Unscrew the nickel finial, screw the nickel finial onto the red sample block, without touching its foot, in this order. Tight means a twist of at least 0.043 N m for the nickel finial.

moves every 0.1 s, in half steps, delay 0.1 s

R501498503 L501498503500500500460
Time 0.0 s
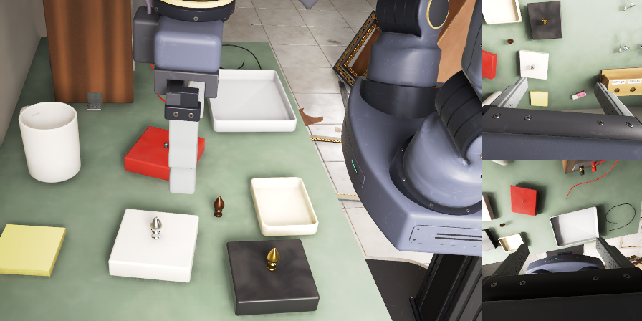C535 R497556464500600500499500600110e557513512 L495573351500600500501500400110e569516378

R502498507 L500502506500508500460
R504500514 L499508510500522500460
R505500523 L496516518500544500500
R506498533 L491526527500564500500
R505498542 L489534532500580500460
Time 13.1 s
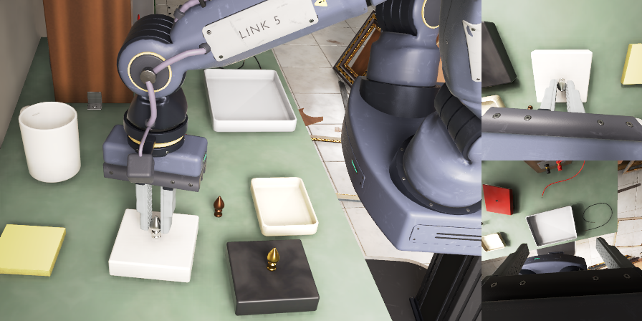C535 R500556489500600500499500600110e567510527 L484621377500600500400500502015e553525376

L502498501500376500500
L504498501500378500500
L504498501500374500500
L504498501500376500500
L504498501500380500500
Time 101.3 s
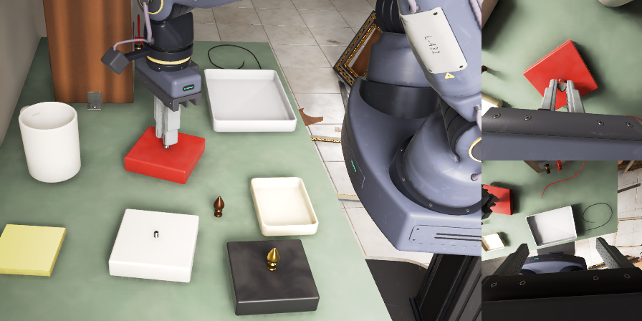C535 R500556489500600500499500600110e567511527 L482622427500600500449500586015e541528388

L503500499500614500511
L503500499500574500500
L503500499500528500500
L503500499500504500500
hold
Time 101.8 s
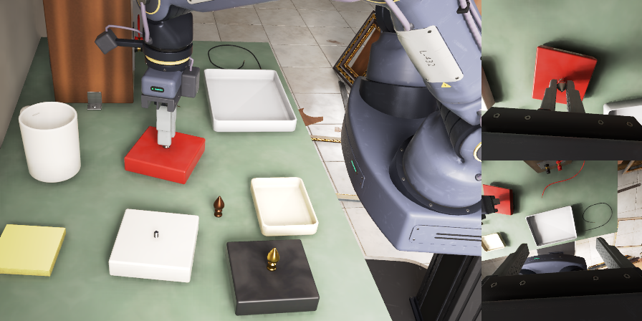C535 R500556489500600500499500600110e567511527 L482622427500600500513500599026e539532383

hold
hold
hold
L501498503500450500500
L501498503500400500500
L502498501500378500500
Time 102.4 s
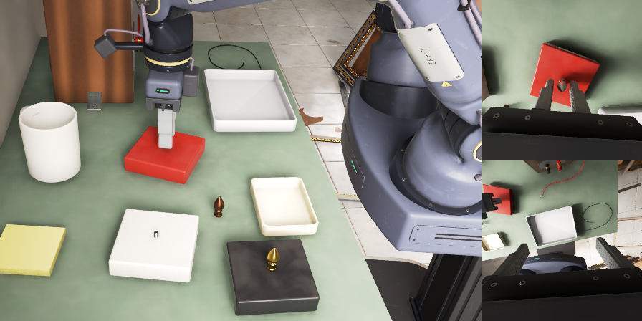C535 R500556489500600500499500600110e567511526 L482622427500600500489500599026e539531384

L502498501500378500500
L502498501500378500500
L502498501500380500500
L502498501498378499500
L502498501498376499500
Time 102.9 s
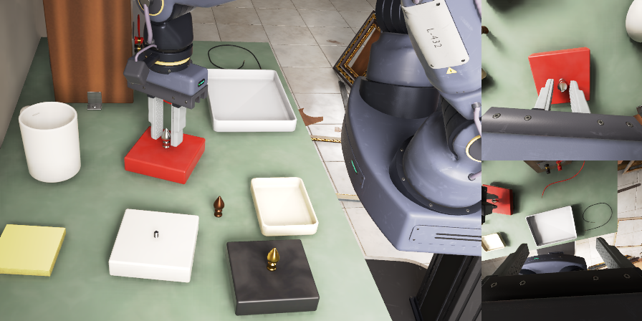C535 R500556489500600500499500600110e567511526 L482622427500600500406500534026e541527391

L500498500500378500500
L503498499500380500500
L502498501500378500500
L502498501500378500500
L502498501500376500500
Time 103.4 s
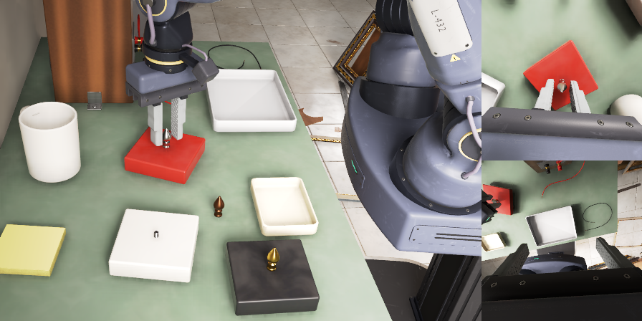C535 R500556489500600500499500600110e567511526 L482622427501600500429501430026e543523399

L502498501500380500500
L502498501500380500500
L502498501500380500500
L502498501500376500500
L502500501500378500500
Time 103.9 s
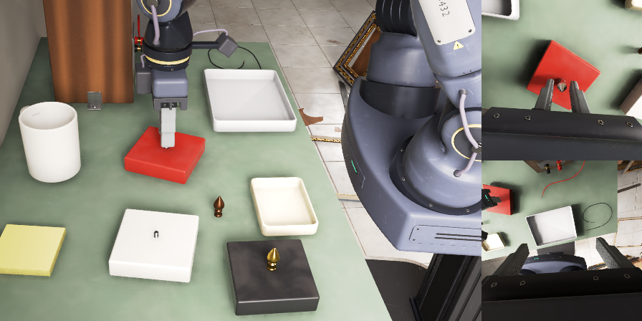C535 R500556489500600500499500600110e567511526 L482622427500600501542500409026e545521409

L503500499500378500500
L503498499500380500500
L500498500500378500500
L500498500500376500500
L502500501500378500500
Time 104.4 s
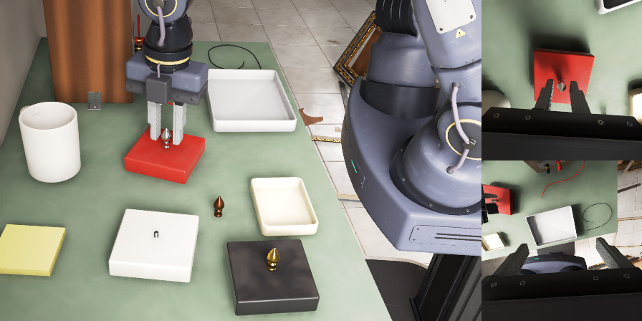C535 R500556489500600500499500600110e567511526 L482622427500600501599500487026e547520417

L502498501500378500500
L502498501498378499500
L502498501500378500500
L503500499499378502500
L503500499500384500484e502516559
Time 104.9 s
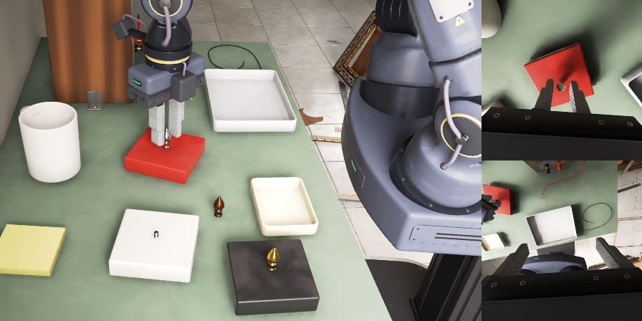C535 R500556489500600500499500600110e567511526 L482622427500600500555500583026e548521429

L502498501500428500500
L500498500500474500500
hold
hold
hold
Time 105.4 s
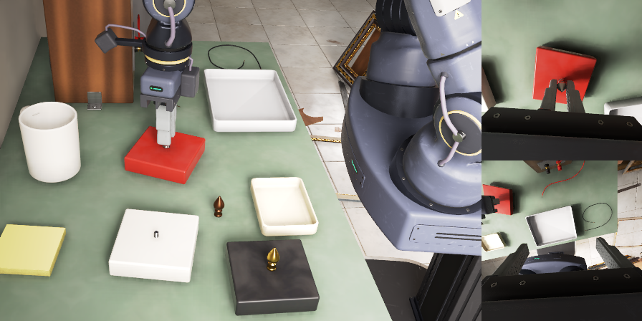C535 R500556489500600500499500600110e567511527 L482622427500600500515500599015e548523437

L502500501500508500500
L502500501500550500495
L502500501500596500500
L502500501500618500500
L502500501500624500500
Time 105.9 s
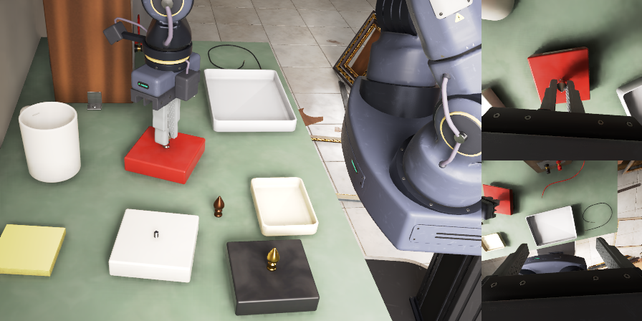C535 R500556489500600500499500600110e567511527 L482622427500600500558500582015e548522433

L502500501500622500500
L502500501502622501500
L502500501502622501500
L502500501500622500500
L502500501501622498500
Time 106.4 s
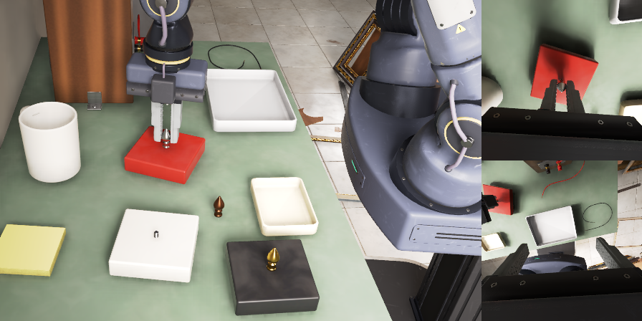C535 R500556489500600500499500600110e567511527 L482622427500600500599500484015e547520421

L502500501501624498500
L502500501500624500500
L502500501500622500500
L502500501500620500500
L502500501500620500500
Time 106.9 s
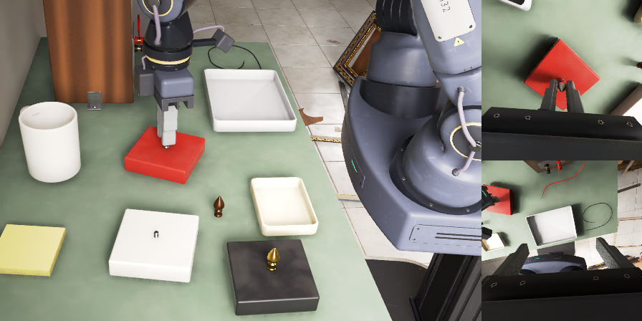C535 R500556489500600500499500600110e567511527 L482622427500600500529500404015e545520410

L502500501500624500500
L502500501501624498500
L502500501500622500500
L502500501500622500500
L502500501500624500500
